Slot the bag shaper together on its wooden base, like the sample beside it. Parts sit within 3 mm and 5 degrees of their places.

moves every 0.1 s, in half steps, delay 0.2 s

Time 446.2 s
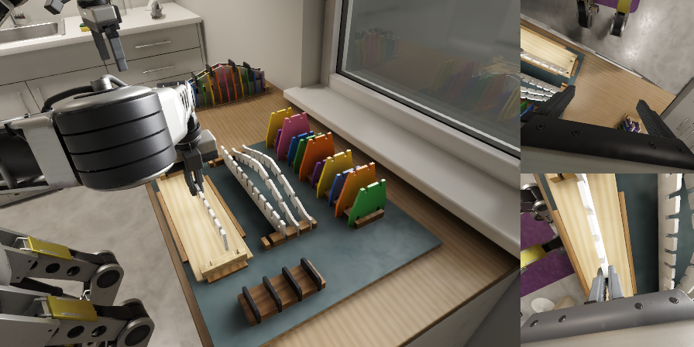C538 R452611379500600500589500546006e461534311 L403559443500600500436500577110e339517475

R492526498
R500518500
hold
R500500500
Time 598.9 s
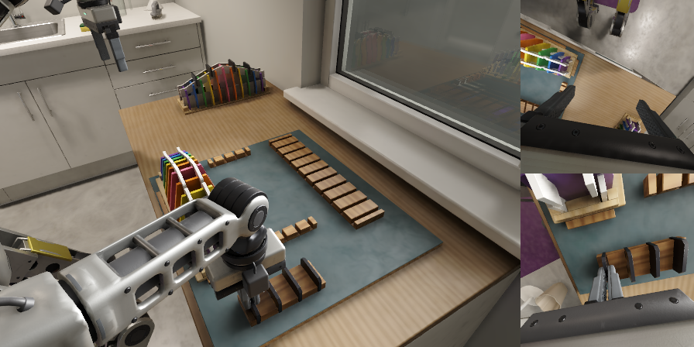C538 R484621320500600500589500546005e436553268 L402560443500600500436500577110e339517475

R500458500
R499442503
R494422513500506500500
R484410528500516500500
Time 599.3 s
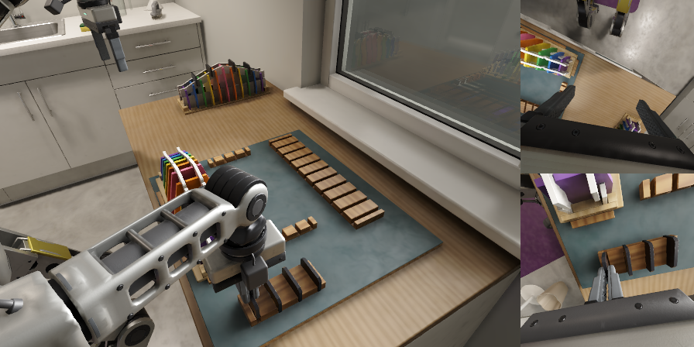C538 R484614320500600500589500546005e435553268 L402560443500600500436500577110e339517475

R472418553500528500500
R461436573498540501500
R455450586498546501500
R452456590501548502500
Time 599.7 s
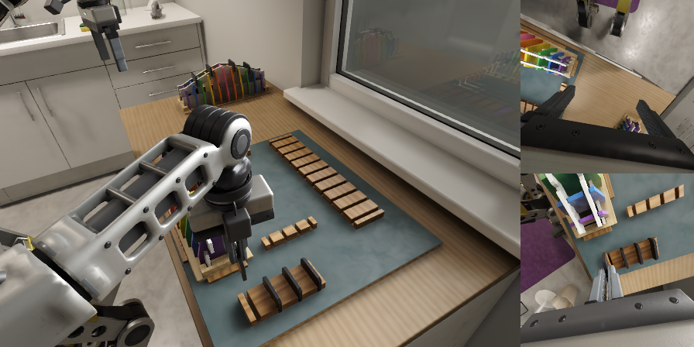C538 R480597328500600500595500531005e437551269 L402559443500600500436500577110e339517475

R452458590501550502500e540460546
R452460590501550502500e541452555
R453468591500550500500e539452561
R453480591500550500500e537454569
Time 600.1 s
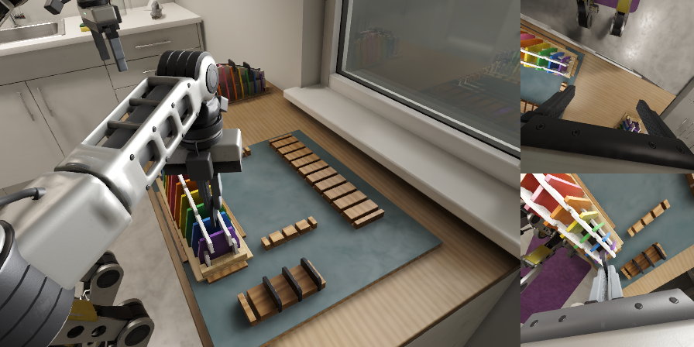C538 R469587347500600500600500496005e446544278 L402559443500600500436500577110e339517475

R452492590502550499500
R452500590502552499500
R450504591503552501500
R453506591501550502500
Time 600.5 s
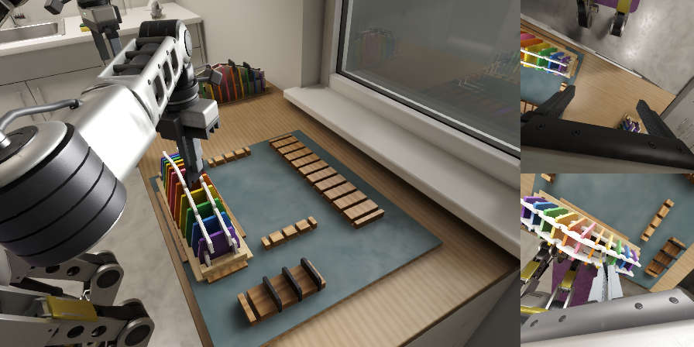C538 R459584367501600500592499460005e454534293 L402559443500600500436500577110e339517475

R453504591501550502500e514464593
R452504590502550499500
R453502587502548499500
R458508579501544502500
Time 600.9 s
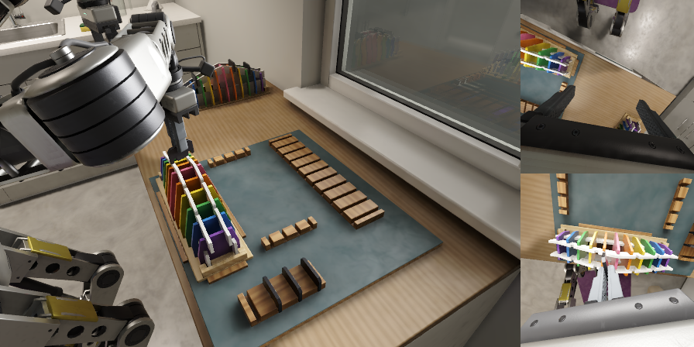C538 R449585386500600500571500430005e459527313 L402559443500600500436500577110e339517475

R469522559501534502500
R481538539502522499500
R489540518502510499500
R499532505
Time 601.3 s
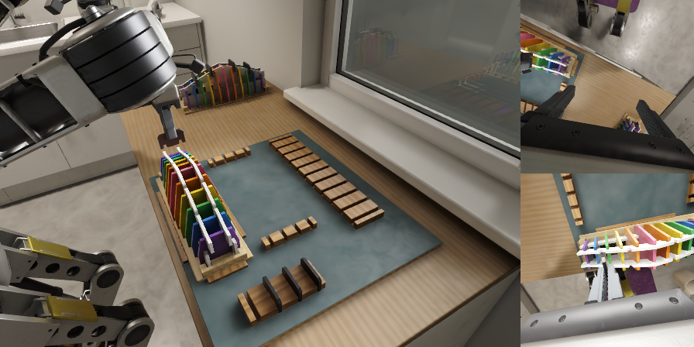C538 R440588401500600500548500412005e459523331 L402560443500600500436500577110e339517475

R500518500
R502506499500500500500
hold
hold
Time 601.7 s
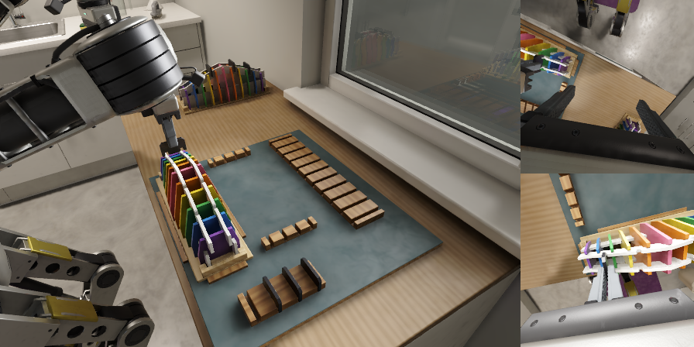C538 R440594403500600501546501411005e459526334 L402560443500600500436500577110e339517475

R500506500
R502512499498500501500
R502516499
R500516500
R500518500
